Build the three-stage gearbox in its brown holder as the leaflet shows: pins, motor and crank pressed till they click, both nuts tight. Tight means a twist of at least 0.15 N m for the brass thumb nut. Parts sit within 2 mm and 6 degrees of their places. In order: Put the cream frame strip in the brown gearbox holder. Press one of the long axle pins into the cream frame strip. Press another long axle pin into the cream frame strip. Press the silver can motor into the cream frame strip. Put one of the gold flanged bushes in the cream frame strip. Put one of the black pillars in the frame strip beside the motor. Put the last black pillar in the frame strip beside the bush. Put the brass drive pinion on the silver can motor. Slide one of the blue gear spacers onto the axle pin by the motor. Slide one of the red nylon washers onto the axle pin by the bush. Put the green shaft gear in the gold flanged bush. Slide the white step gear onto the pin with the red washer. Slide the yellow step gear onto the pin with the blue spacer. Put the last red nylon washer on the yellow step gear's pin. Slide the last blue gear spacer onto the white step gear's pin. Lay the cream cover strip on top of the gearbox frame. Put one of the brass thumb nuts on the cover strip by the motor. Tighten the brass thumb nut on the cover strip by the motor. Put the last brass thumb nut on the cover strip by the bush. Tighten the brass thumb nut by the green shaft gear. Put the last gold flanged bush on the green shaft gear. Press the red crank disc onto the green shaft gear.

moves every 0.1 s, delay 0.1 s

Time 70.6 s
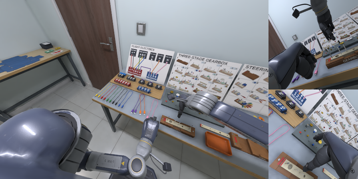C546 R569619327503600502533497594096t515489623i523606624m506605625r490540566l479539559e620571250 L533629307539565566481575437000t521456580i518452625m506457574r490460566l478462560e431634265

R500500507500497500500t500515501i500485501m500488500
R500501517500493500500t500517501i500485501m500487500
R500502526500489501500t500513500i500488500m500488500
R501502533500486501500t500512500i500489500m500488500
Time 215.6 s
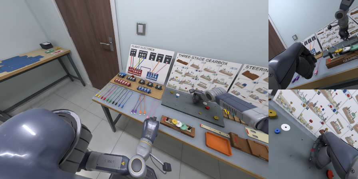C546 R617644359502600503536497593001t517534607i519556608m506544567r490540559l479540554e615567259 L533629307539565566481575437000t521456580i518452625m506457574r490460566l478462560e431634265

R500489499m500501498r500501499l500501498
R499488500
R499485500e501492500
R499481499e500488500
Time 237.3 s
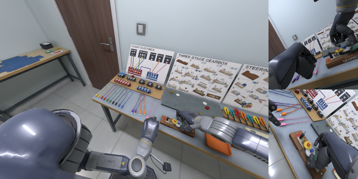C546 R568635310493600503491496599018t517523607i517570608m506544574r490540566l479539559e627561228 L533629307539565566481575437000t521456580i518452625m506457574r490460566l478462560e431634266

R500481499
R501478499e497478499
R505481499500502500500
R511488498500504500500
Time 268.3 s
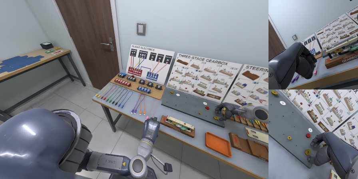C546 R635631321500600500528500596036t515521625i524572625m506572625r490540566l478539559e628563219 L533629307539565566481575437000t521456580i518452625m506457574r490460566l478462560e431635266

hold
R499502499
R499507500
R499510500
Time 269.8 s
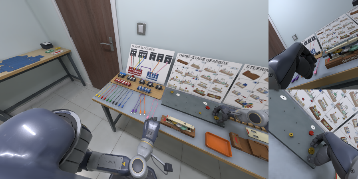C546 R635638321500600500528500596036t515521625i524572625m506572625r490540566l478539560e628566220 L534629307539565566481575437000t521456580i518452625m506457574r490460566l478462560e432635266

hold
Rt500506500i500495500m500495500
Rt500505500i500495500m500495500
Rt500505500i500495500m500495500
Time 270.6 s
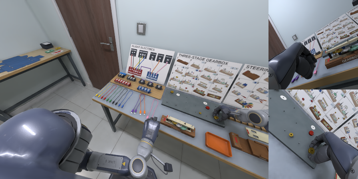C546 R635638321500600500528500596019t515528625i524563626m506563626r490540566l478539560e628566220 L534629307539565566481575437000t521456580i518452625m506457574r490460566l478462560e432635266

Rt502515495i499497498m500496497r500500497
Rt501513496i499496498l501501497
Ri499493498m500494498r500500497
Rr500500497l501500498
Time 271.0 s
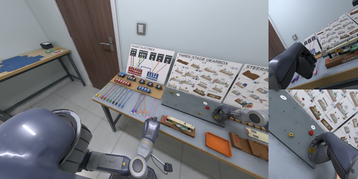C546 R635638321500600500528500596017t515532624i524564625m506564625r490540563l479540557e628566220 L533629307539565566481575437000t521456580i518452625m506457574r490460566l478462560e432635266

Rr500500497l500500498
hold
Rr500500497l500500498
hold
R499498500r500501497l500501498
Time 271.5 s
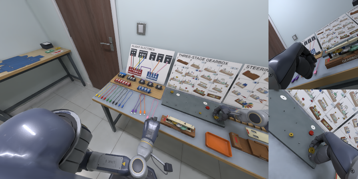C546 R635638321500600500528500596017t515531624i524563625m506564625r491540559l479540554e628566220 L534629307539565566481575437000t521456580i518452625m506457574r490460566l478462560e432635266

hold
hold
Rr499501499l500501498
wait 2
R499495499r500502499
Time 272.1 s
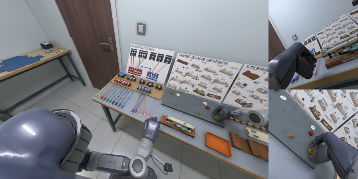C546 R635638321500600500528500596017t515531624i524563625m506564625r490541557l478541551e628566220 L533629307539565566481575437000t521456580i518452625m506457574r490460566l478462560e432635266

R499491499
R499489500
R499488500500499500500
R499483500500497500500
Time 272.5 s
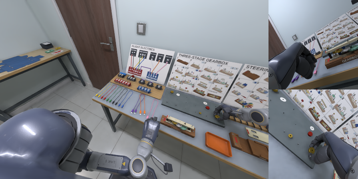C546 R635635321500600500527500596017t515531624i524563625m506564625r490543556l478541551e628564219 L534629307539565566481575437000t521456580i518452625m506457574r490460566l478462560e432635266

R498479499500495500500
R493480499500494500500e500493498
R487482499500492500500e500493499
R478487498500490500500e500496498
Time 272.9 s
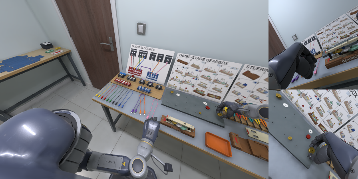C546 R633628321500600500520500598017t515531624i524563625m506564625r490543556l478541551e628562218 L533629307539565566481575437000t521456580i518452625m506457574r490460566l478462560e431634266

R469492498500489501500e500499497
R461495497500487501500e500500498
R455494497500484500500t502511498m499493498e500500500
R451494497500483500500e500499502
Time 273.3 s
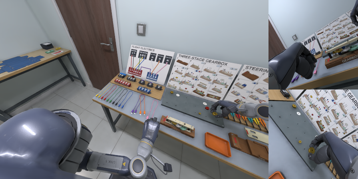C546 R619625320499600500501500600017t515531624i524563625m506564625r490543556l478541551e628562217 L533630307539565566481575437000t521456580i518452625m506457574r490460566l478462560e431635266

R451494498500483500500e500500506
R451494497500483501500e500503508
R451494497500483501500e500503510
R451494497500483501500e499500514
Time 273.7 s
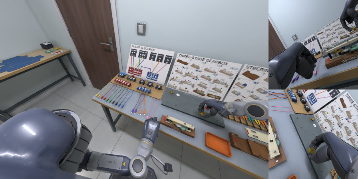C546 R598622319499600500476500597017t516530625i524563625m506562625r490543556l478541551e628562220 L534630307539565566481575437000t521456580i518452625m506457574r490460566l478462560e432634266

R451494497501483501500
R451494497501483501500
R452494497500484500500e498502521
R452496497500484500500e496499525
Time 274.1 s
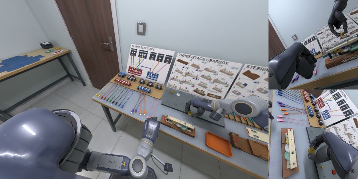C546 R577619317499600501452499588017t516530625i524563625m506562625r490543556l478541551e627562228 L534629307539565566481575437000t521456580i518452625m506457574r490460566l478462560e432634266

R453497497500484501500e494500527
R458498497500485501500
R465499497500488500500t500512496m501495498
R475503498500493500500
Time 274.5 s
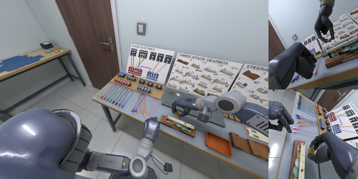C546 R559618316498600500433499574017t516530625i524563625m506562625r490543556l478541551e625562238 L534628307539565566481575437000t521456580i518452625m506457574r490460566l478462560e432635265

R484506498
R492504499
R498501499
hold
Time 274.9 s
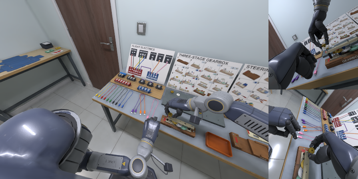C546 R553620316498600500430499572017t515531624i524563625m507563625r490543556l478541551e624563241 L534628307539565566481575437000t521456580i518452625m506457574r490460566l478462560e432635265

hold
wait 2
R500500500
hold
hold
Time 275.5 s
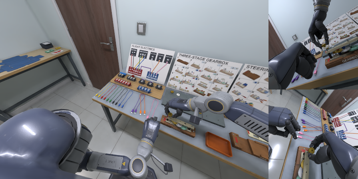C546 R553620316498600500430499572017t515531624i524563625m507563625r490543556l478541551e624563241 L534628307539565566481575437000t521456580i518452625m506457574r490460566l478462560e432635265

hold
R499503500501500499500
R499506500501500497500
R499505499
R499502499
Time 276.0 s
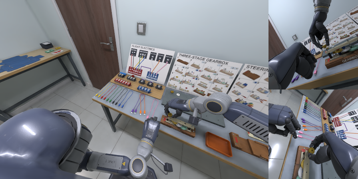C546 R553622316501600501430500572017t515531624i524563625m507563625r490543556l478541551e624563241 L534628307539565566481575437000t521456580i518452625m506457574r490460566l478462560e432635265

R499502499e499498502
hold
hold
hold
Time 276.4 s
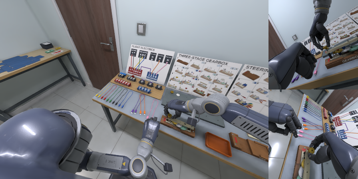C546 R553623316501600500430500572017t515531624i524563625m507563625r490543556l478541551e624563242 L534629307539565566481575437000t521456580i518452625m506457574r490460566l478462560e432635266

hold
R499502499 L508498494501498500500
R499505499 L519497488502496501500
R500505499 L529496483503494502500
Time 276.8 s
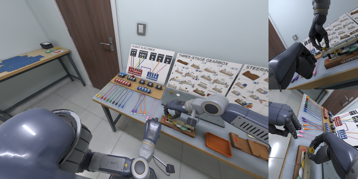C546 R553624316501600501430500572017t515531624i524563625m507563625r490543556l478541551e624564241 L538629305537564568482576438000t521456580i518452625m506457574r490460566l478462560e438637265

R500504499t502512497m499494497 L534495479504492502500
L537494477504492502500
L537495477504492502500
L531496481504493502500
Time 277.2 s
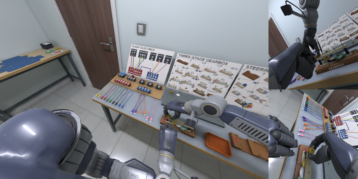C546 R553626316501600501430500572017t515531624i524563625m506563625r490543556l478541551e624564242 L553627296526561575487579440000t521456580i518452625m506457574r490460566l478462560e462639261

L526496485503494501500
L522497491502495501500
L520497495502496501500
L517498500501497501500
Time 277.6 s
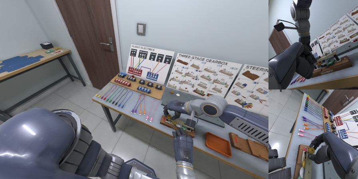C546 R553626316501600501430500572017t515531624i524563625m506563625r490543556l478541551e624564242 L563625292518558580491582443000t521456580i518452625m506457574r490460566l478462560e477637257

L516498504501497501500
L515498508502497501500
L515499512502496501500
L515500516502496500500
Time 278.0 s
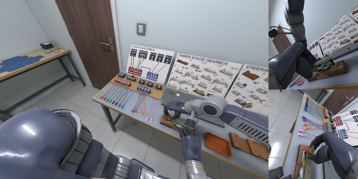C546 R553626316501600501430500572017t515531624i524563625m506563625r490543556l478541551e624564242 L570625295513556582492583445000t521456580i518452625m506457574r490460566l478462560e486634256

L516500518502496500500
L512504516
L507508512
L502508507500500500500e501499498
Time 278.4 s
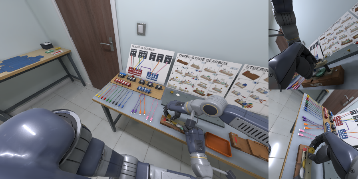C546 R553626316501600501430500572017t515531624i524563625m506563625r490543556l478541551e623564242 L576627302509554583494584446000t521456580i518452625m506457574r490460566l478462560e491631257

L500505503
L500504500
L499505499
L499505499i499499500
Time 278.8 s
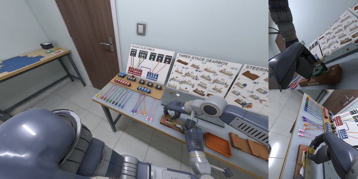C546 R553626316501600501430500572017t515530624i524563625m506563625r490543556l478541551e624564242 L576629303509554583494584446000t521456580i517450625m506457574r490460566l478462560e492631256

L498506500i499500500
hold
L498504501i500504499
Li500505499
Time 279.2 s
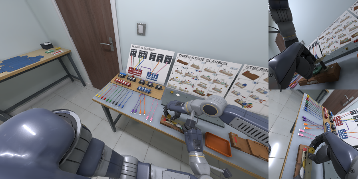C546 R553626316501600501430500572017t515531624i524563625m506563625r490543556l478541551e624564242 L576630303510554584494584446000t521456580i516446626m506457574r490460566l478462560e492631257

hold
R499499500500501500500 Li501507498
R499499500500506500500 Li501508497
R499499500499513500500m500495498 Li501509497
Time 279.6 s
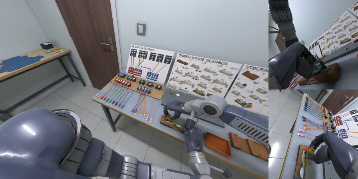C546 R553626316501600500433500574017t515531624i524563625m506563625r490543556l478541551e624564242 L576630303510554584494584446000t521456580i516447626m506457574r490460566l478462560e492631257

R499499500499521500500
R499500500500528500500 Li502514495
R499500499500534500500e498510508
R499500499500540500500
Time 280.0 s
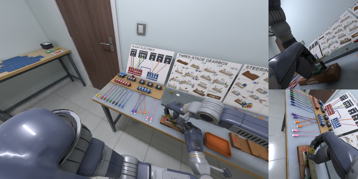C546 R553626316500600499466501594017t515531624i524563625m506563625r490543556l478541551e623562244 L577630303510554584495584447000t521456580i517449626m506457574r490460566l478462560e492631257

R499500500501543500500 Li502510497
R500499500501542500500e484509532 Li502511496
R500499500500538500500 Li502512495
R499499500499532499500
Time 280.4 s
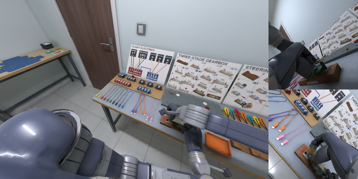C546 R553625316499600500526500597017t515531624i524563625m506563625r490543556l478541551e617567256 L577629303510554584495584447000t521456580i517450625m506457574r490460566l478462560e492631257

R499499500499524499500e483503525
R500499500500517499500
R500500500500509500500
R500499500500503500500
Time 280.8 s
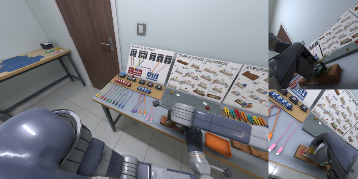C546 R553626316500600500551500586017t515530625i524563625m506563625r490543556l478541551e612569263 L577629303510554584495584447000t521456580i517451625m506457574r490460566l478462560e492631257

R500499499
hold
R500500500500499500500t501509498i499495499m500497499
R500499500500492500500t500503500i500498500m500499500
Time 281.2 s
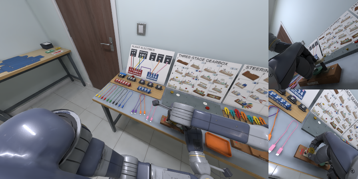C546 R553626316500600500551500586017t515530625i524563625m506563625r490543556l478541551e612569263 L577629303510554584495584447000t521456580i517451625m506457574r490460566l478462560e492631257

R500499500500484500500t500499500i500501500m500501500e510495486
R499500500500475500500t500498500i500502500m500502500
R499500500500467500500t500497500i500504500m500504500e519492470
R499500500500460500500t499497500i500505500m500505500
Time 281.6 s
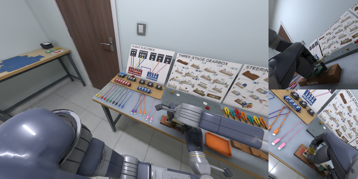C546 R553626316500600500518500598023t516527625i524565626m506565625r490543556l478541551e618567254 L577629303510554584495584447000t521456580i517451625m506457574r490460566l478462560e492631257

R499500499500456500500t499496499r500498504l500500503e516483467 Le500500500
R499500499500458501500t499497499m500503500r500499504l500499503
R499499500500463501500t500499499r500498507l501498506
R499498500500465501500l500499503
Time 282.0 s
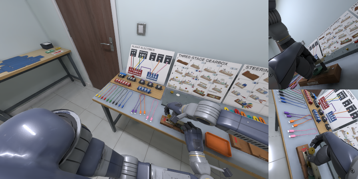C546 R553626316501600499458501591030t515524624i524569626m506569625r490541560l478540554e623561244 L577629303510554584495584447000t521456580i517451625m506457574r490460566l478462560e492631257

R499498500501466501500r500500504l501498503
R499499501501466501500r500500502l501499503
R499500500500465500500r500500502e496539506
R498500500500460500500l500500502
